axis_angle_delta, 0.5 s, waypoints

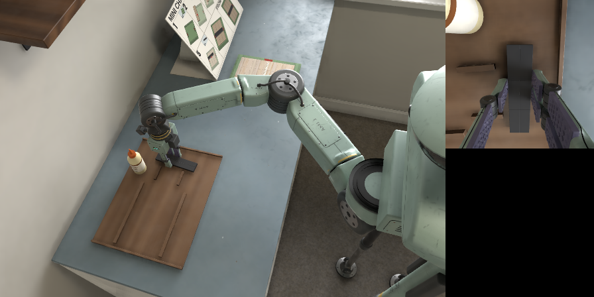R 810 -88 28, 0 0 -100, -8 -100 0, 31. Base. Camera 383 414 1031, 23 -49 -84, -95 -30 -8

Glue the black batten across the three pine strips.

position: -0.5 -1.1 2.9; rotation: -0.80 0.60 0.03 0.4; gripper: 2.7
base: 0.0 0.0 0.0
